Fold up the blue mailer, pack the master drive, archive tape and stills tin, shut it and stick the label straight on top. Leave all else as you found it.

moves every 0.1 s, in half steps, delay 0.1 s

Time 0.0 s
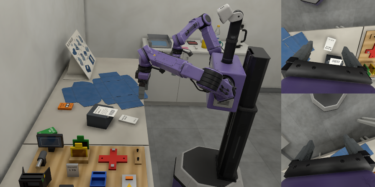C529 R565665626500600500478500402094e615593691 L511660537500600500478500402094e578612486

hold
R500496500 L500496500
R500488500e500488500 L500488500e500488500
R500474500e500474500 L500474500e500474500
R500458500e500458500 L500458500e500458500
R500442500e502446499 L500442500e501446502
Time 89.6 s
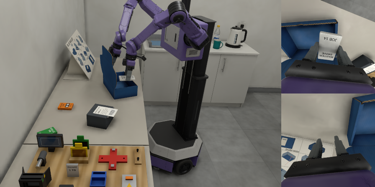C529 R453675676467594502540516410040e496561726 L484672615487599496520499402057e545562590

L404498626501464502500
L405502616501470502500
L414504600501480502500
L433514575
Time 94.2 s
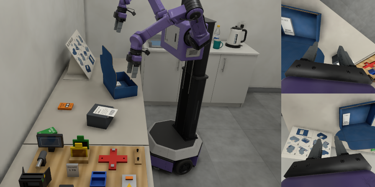C529 R465615681479598498541507409040e515547755 L495656585486599495540501408063e571556573

hold
hold
hold
hold
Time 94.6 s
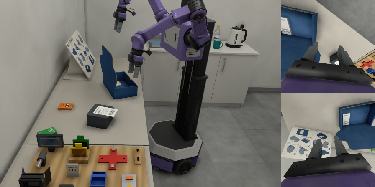C529 R464615681479598498541506409040e515548755 L496655584487599494540500408063e572556573

hold
hold
L499500498
hold
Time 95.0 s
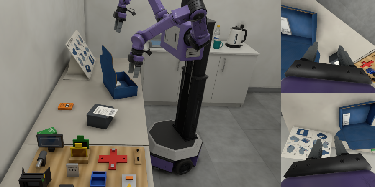C529 R465615681479598498541507409040e515547755 L496655584487599494540500408063e572556573

hold
L502500499
hold
hold
hold
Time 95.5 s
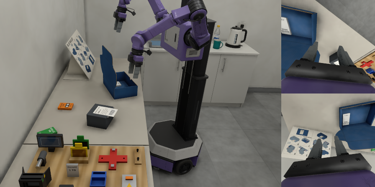C529 R465615681479598498541507409040e515547755 L496656583487599494540500408063e572556573

B500500503
B500500511
B500500524
B500500537
R502500496 L502500496 B500500550
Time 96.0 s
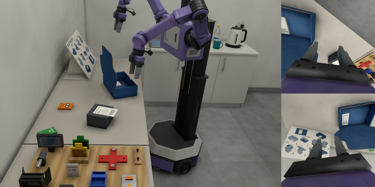C529 R465615676479598497544506411040e511548751 L500655580487599494543500410063e578556572

B500500560
R502500496 L503500498 B500500569
B500500575
B500500580
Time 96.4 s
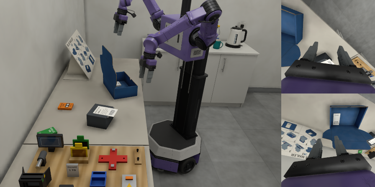C529 R468615654480598493559506419040e500547735 L519656566489599492558500419063e599556572

L502498499 B500500583
B500500584
B500500583
B500500579
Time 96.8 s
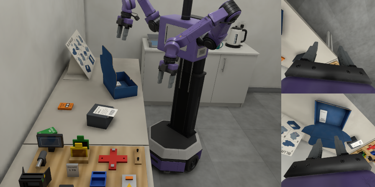C529 R478615627482598489576507435040e491547713 L548655553491599489575500434063e625556577

B500500573
B500500566
B500500556
L498500501 B500500545
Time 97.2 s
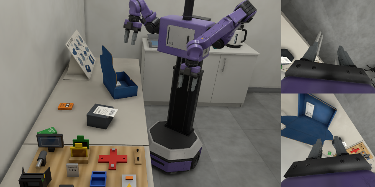C529 R490615608484598486586507450040e487547698 L572655547493599488586500449063e640556583

B500500533
R497500502 L497500502 B500500521
B501500508
L496500501 B508500501
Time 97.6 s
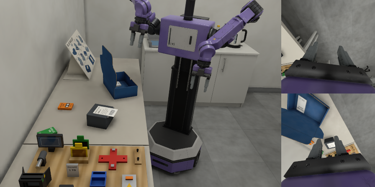C529 R498615597486598484591507459040e486547687 L587655546494599487591500458063e650556589

R497500502 L496500501 B519500499
B532500499
B543500499
B553500500
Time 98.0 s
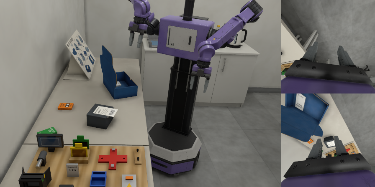C529 R494615591486598484591506459040e481547677 L582655539494599487591500458063e645556579

R498502494502500499500 B561500500
R499500498 B567500500
B571500500
B572500501
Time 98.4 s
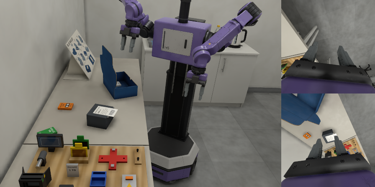C529 R482615569486598484591506459040e469547654 L570655517494599487591500458063e632556556

B570500501
B566500500
B560500500
B552500500
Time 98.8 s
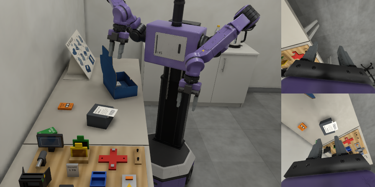C529 R470616546486598485591506459040e459548636 L559656494494599487591500458063e623556538

B542500500
B531500500
B518500500
B507500499
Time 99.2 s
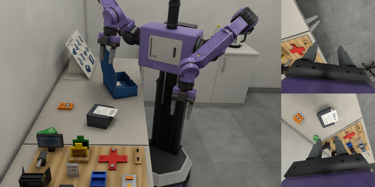C529 R462616530486598485591506459040e451548620 L550656478494599488591500458063e614556522

B501500493
B499500484
B499500472
R494502499 B500500462
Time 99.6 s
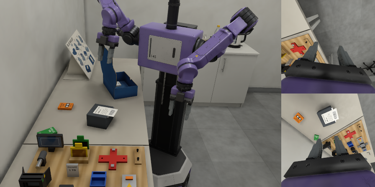C529 R460615532486598485590507457040e450547622 L546655478494599487590500456063e610556518

L494500499 B500500453
R497500502500502500500 B500500445
B500500437
B500500430
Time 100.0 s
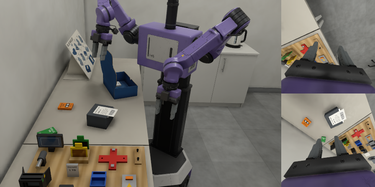C529 R450615543484598487584506447040e452548633 L530656479492599488584500446063e600556513

R499500503 L498500501 B500500424
B500500419
B500500415
L498500501500502500500 B500500413
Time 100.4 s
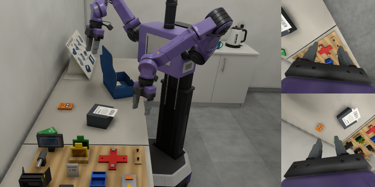C529 R436615569481598491569507428040e460547659 L499655489490599490569500427063e571556504

B500500412
B500500412
B500500413
B500500416
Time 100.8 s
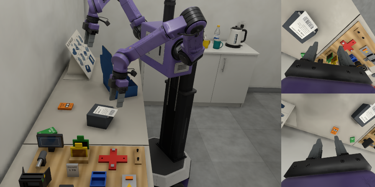C529 R429615599480598496549506413040e474547681 L470655506488599493548500413063e544556503

B500500420
B500500425
B500500432
B500500439
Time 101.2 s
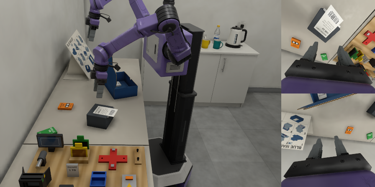C529 R429615627479598500529506405040e490547696 L448655527487599496528500404063e520556508

L502500499 B500500447
R501500497 L503500498 B500500455
B500500465
L502500496500498500500 B500500475
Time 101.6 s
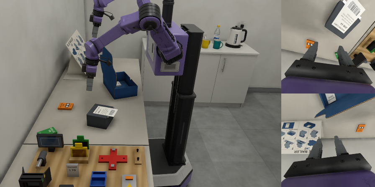C529 R432615645479598503515506401040e501547704 L437655543486599498514500401063e507556513

B500500485
R499500496 L502500496
hold
hold
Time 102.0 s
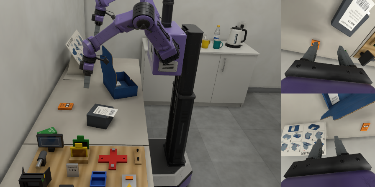C529 R433615649480598504511506401040e503547705 L435655547486599498511500401063e504555514

hold
hold
hold
L473524514500502500525
L445550526500504500500
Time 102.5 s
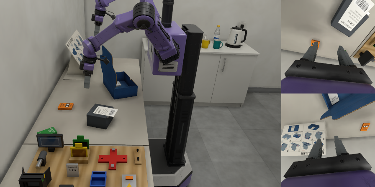C529 R433615649480598504511507401040e503547704 L435655547486599498511500401063e504556514

L421572540500506500500
L408582546500508500500
L405584548500508500500
L406584547501510502500e408582546
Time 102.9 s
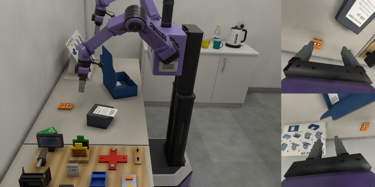C529 R433615649480598504511507401040e503547704 L424665552487599498508499400088e490563522

L406584547501510502500e415590546
L406586547501510502500e422598549
L406586547501508502500e426604555
L411582547501508502500e437604557
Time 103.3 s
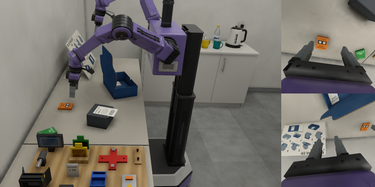C529 R433615649479598504511507401040e503547704 L412676558487599499504500400088e480574527

L433560536e457580544
L460536523
hold
hold
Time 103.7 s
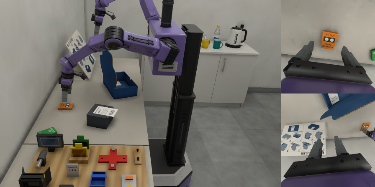C529 R433615649480598504511506401040e503547704 L400687564487599500501500400088e472588535

hold
hold
hold
hold
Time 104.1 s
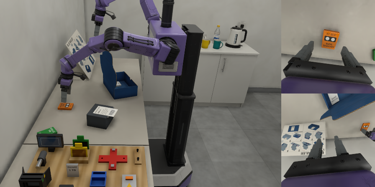C529 R433615649480598504511507401040e503547704 L400687564486599500501500400088e472588535

hold
L500500500
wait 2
L502530499
L502558496
L505576494
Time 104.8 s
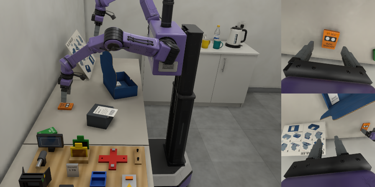C529 R433615649480598504511507401040e503547704 L399689564486599500501500400088e471589535

L503572493
L503558493
L502544496
hold
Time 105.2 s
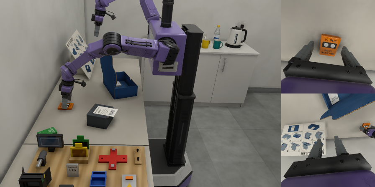C529 R433615649480598504511507401040e503547704 L400699563487599500500500400088e470596537

L502514499
hold
hold
hold
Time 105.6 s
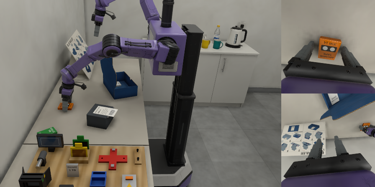C529 R433615649480598504511507401040e503547704 L400702563486599500501500400088e469597537

hold
L500500500500498500466
hold
hold
hold
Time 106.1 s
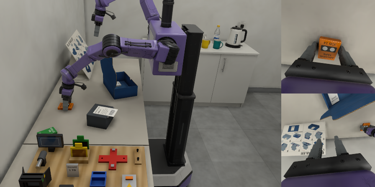C529 R433615649480598504511507401040e503547704 L400702563486599500501500400059e469597537

hold
L500500500500500500493
L500500500500500500504
hold
L502482499
L503448498
L509412492e520436472
L521384481e532414459
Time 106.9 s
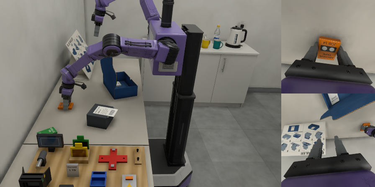C529 R433615649480598504511507401040e503547704 L400699563486599500501500400059e470592536

L535372473e545402450
L549366469e558394446
L562366470e568394446
L571368473e576398448
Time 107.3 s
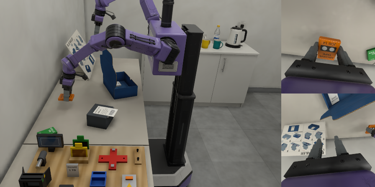C529 R433615649480598504511507401040e503547704 L404682560486599500501500400059e475581530

L579370480e584404452
L586374487e589410456
L591376496e595416462
L597380504e598422467
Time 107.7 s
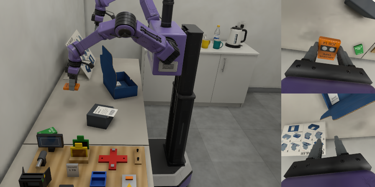C529 R433615649480598504511506401040e503547704 L416661556486599500501500400059e491563521

L600384512e600430473
L602388522e602438479
L605392530e599444485
L606398539e599450493
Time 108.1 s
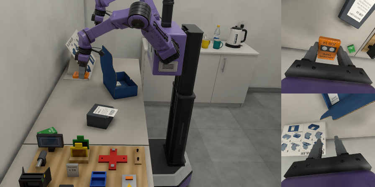C529 R433615649480598504511507401040e503547704 L431643558485599500501500400059e506553517

L610406548499498498500e591462488
L612412557499496498500e577480479
L613420566499492498500e558496468
L610430572499492498500e538506467
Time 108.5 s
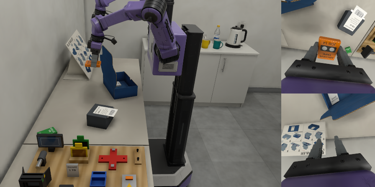C529 R433615649480598504511506401040e503547704 L447629565486599500503500400059e519548515

L609440581500490500500e519510475
L607452589500488500500e501508487
L604468599502486499500e483504504
L600484606502486499500e466498521
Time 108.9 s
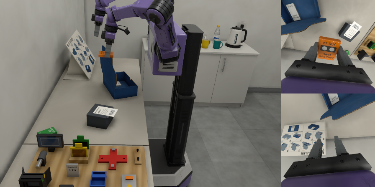C529 R433615649480598504511507401040e503547704 L464620577485599498508500400059e521549512

L592506609502484499500e446498537
L580524610502484499500e439492556
L568546606502484499500e440484575
L553566602502484499500e445478593
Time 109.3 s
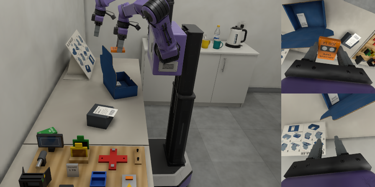C529 R433615649480598504511507401040e503547704 L477620592485599497516499401059e513548519

L537588593502484499500e449480605
L520608583502484499500e444488613
L504626570502484499500e441500616
L490636556502484499500e439512612
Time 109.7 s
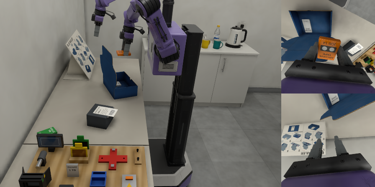C529 R433615649480598504511507401040e503547704 L482633606486599495524499403059e505545536

L477642540503484501500e437524606
L468644527503484501500e437534599
L463642513503484501500e438542591
L461636503503484501500e444546582
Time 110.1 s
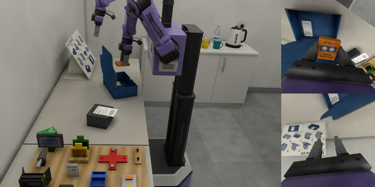C529 R433615649480598504511507401040e503547704 L479654612487599495533499406059e496549551

L464624498e452546572
L475608495501492502500e461544563
L486582497e473534550
Le485522532
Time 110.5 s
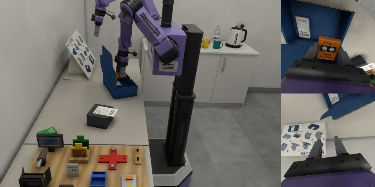C529 R433615649480598504511507401040e503547704 L474673612487599494538500408059e489556561

L498524501500498500500
hold
hold
hold
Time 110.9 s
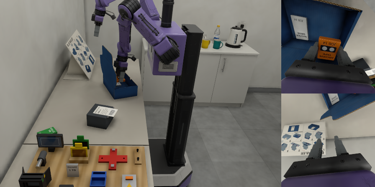C529 R433615649480598504511507401040e503547704 L474677612487599494539500408059e488557563

hold
L502546499
L503590501e471548554
L504622499e452578557
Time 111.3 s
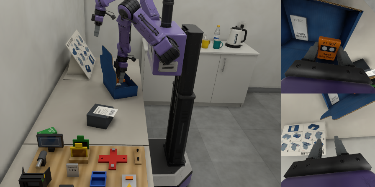C529 R433615649480598504511507401040e503547704 L474680612487599494540500408059e488557564

L504624502e442594540
L503602501e446588517
L503574501503502501500e457572501
L502544499e472546495
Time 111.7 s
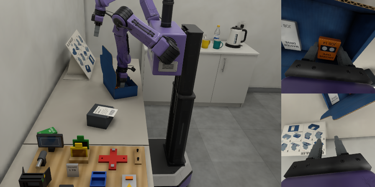C529 R433615649480598504511507401040e503547704 L474699612488599494540499408059e479573571

Le484526494
hold
hold
hold
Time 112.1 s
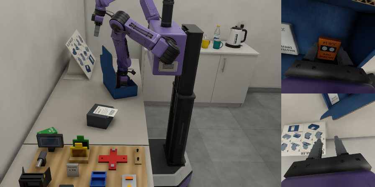C529 R433615649480598504511507401040e503547704 L474701612487599495539500408059e477576571

hold
L500500500500500500510
L500500500500500500506
hold
hold
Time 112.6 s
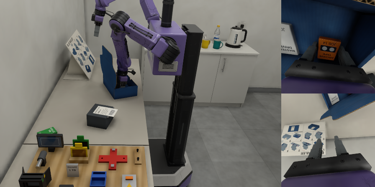C529 R433615649480598504511507401040e503547704 L474701612487599495539500408065e477576571

L503492501
L503454501
L506408501e523440455
L507372503e532422434
L510356500e540418424
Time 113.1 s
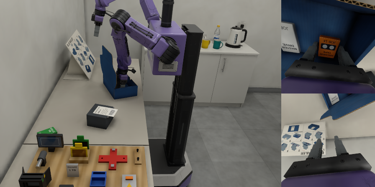C529 R433615649480598504511506401040e503547704 L474694612487599495539500408065e479569566

L515350497e548420418
L520346494e555424414
L523344487e560430408
L524344479e565438404
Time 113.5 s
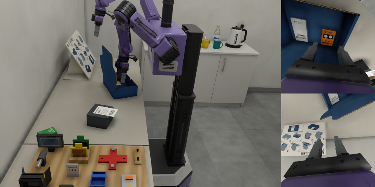C529 R433615649480598504511506401040e503547704 L476672612487599495539501408065e487557553

L520346469e569448399
L516348460e571458395
L507352447e575470390
L499358435e576480388
